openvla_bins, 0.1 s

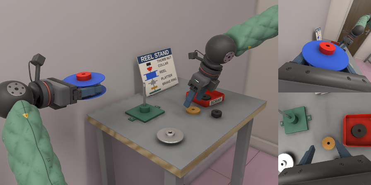R 192 27 856, -25 75 61, 69 -30 66, 67. L -152 -21 703, 65 -18 74, 76 23 -61, 87. Camera 418, -4 -92 -39

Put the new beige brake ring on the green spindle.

129 127 130 129 138 132 155 128 128 128 128 128 128 188
